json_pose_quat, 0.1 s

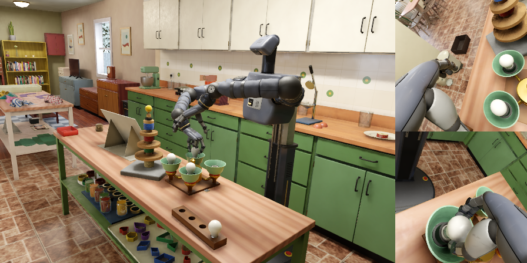R 446 -67 143, 1 -1 -100, -70 72 -1, 41, tips 14 18 124, 24 73 126, 6 73 125, -10 43 56, -22 42 51. L 573 141 317, 0 0 -100, -83 56 0, 96, tips 15 22 117, 21 -116 118, 4 -117 119, -12 -117 116, -28 -112 97. Base. Camera 1110 1330 663, -42 -87 -26, -90 43 3
{"right": {"position": [0.446, -0.067, 0.143], "rotation": [0.001, -0.377, 0.926, -0.004], "gripper": 0.041, "thumb": [0.014, 0.018, 0.124], "index": [0.024, 0.073, 0.126], "middle": [0.006, 0.073, 0.125], "ring": [-0.010, 0.043, 0.056], "little": [-0.022, 0.042, 0.051]}, "left": {"position": [0.573, 0.141, 0.317], "rotation": [0.001, -0.470, 0.883, 0.000], "gripper": 0.096, "thumb": [0.015, 0.022, 0.117], "index": [0.021, -0.116, 0.118], "middle": [0.004, -0.117, 0.119], "ring": [-0.012, -0.117, 0.116], "little": [-0.028, -0.112, 0.097]}, "base": [0.000, 0.000, 0.000]}

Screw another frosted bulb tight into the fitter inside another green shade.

{"right": {"position": [0.446, -0.067, 0.142], "rotation": [0.002, -0.528, 0.849, -0.003], "gripper": 0.046, "thumb": [0.014, 0.015, 0.124], "index": [0.024, 0.076, 0.126], "middle": [0.006, 0.076, 0.125], "ring": [-0.010, 0.042, 0.056]}, "left": {"thumb": [0.016, 0.022, 0.117], "little": [-0.028, -0.113, 0.095]}, "base": [0.000, 0.000, -0.001]}
